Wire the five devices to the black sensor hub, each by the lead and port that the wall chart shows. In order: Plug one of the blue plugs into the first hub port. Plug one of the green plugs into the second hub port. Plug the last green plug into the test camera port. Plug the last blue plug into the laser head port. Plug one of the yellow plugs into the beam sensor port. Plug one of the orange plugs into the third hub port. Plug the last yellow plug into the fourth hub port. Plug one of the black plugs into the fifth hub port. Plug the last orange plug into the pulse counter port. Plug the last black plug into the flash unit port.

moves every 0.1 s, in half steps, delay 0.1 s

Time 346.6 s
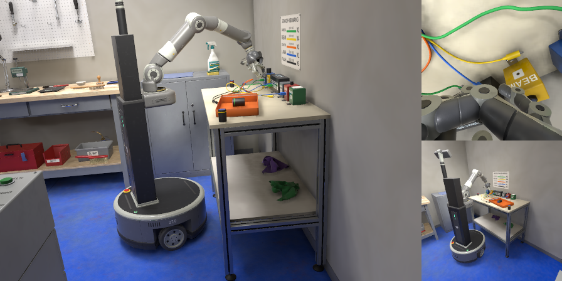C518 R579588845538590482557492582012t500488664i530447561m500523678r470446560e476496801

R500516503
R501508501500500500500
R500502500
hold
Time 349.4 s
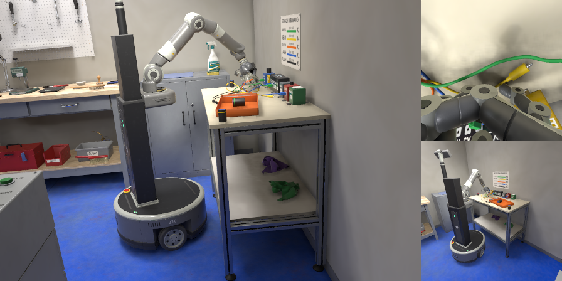C518 R567605847540590482557491582012t500488664i530447561m500523679r470446560e475495802

R487506501m500499500
Rm500498499
Rm500496497
R497506500m500495497
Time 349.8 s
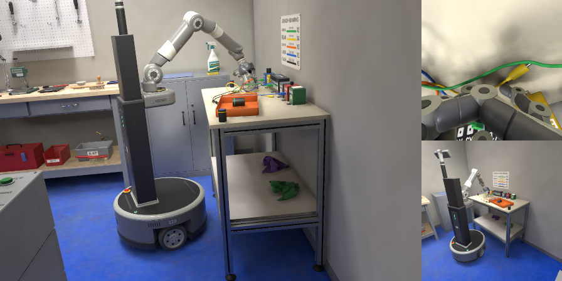C518 R565605847540590482557491582013t500488664i530447561m500524679r470446560e474494802

Rm500494497
hold
Rm500498500
Rm500502503
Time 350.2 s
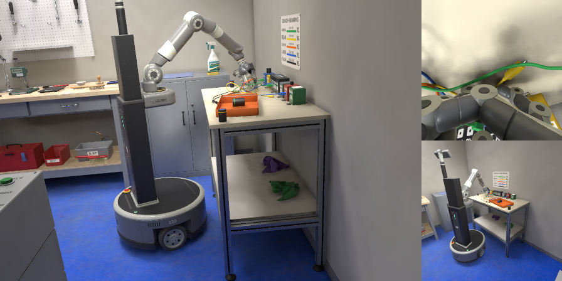C518 R565605847539590482557492582008t500488664i530447561m500519676r470446560e474494802

hold
R504502499m500504503
R510504499m500508504
R516504496m500511504
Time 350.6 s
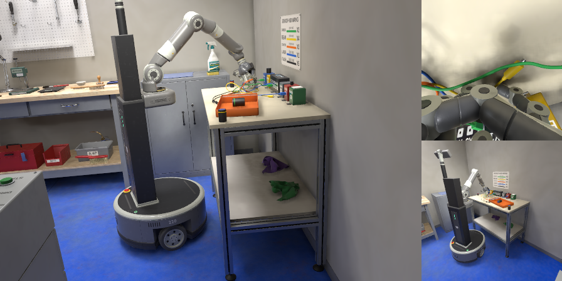C518 R566605847539590482557492582008t500488664i530447561m500519678r470446560e474494802

R519504496m500513503
R520506498m500513502
R520506498m500511501
R516500499m500505500
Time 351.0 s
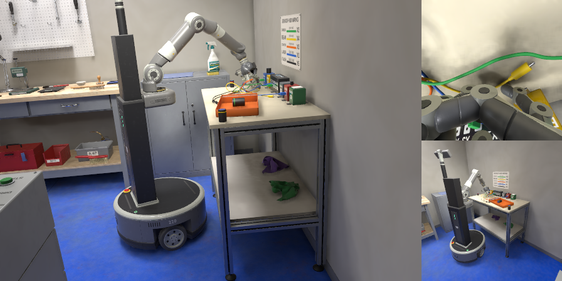C518 R569605847539590482557492582017t500488664i530447561m500528679r470446560e476496802

R513492499m500498499
R507476499m500491498
R501456499
R499446499
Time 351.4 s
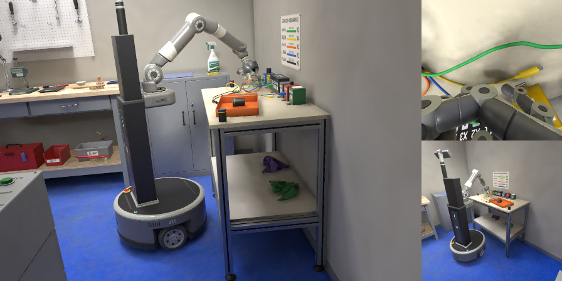C518 R572601846539590482557492582015t500488664i530447561m500526678r470446560e477496802

R497446500m500498499
R497458500
R499472501
R501486501
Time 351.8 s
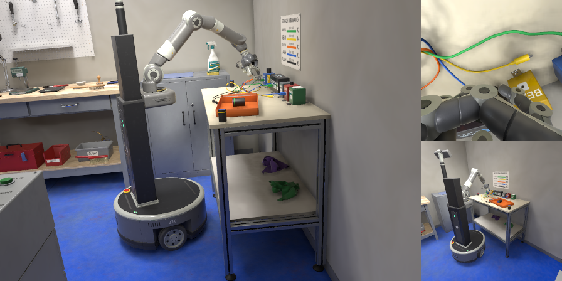C518 R571591846539590482557492582011t500488664i530447561m500522677r470446560e473492801

hold
hold
R497486500
R493470501e492490491
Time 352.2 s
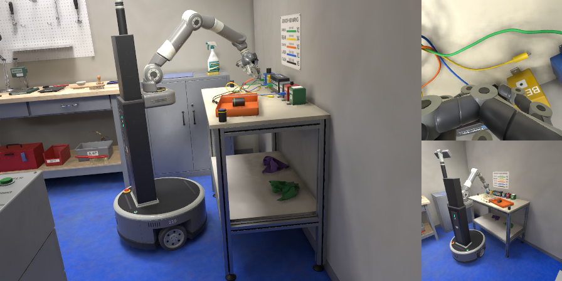C518 R571589846539590482557492582011t500488664i530447561m500522677r470446560e472492801

R491462502
R494464503
R497478503
hold
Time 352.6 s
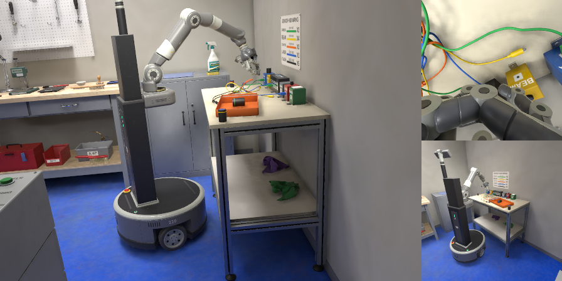C518 R570581847539590482557492582011t500488664i530447561m500522677r470446560e470490800

hold
hold
hold
Rt500497503i500497510m500503502r500497506
Rt500480513i500500556m500519506r500503563
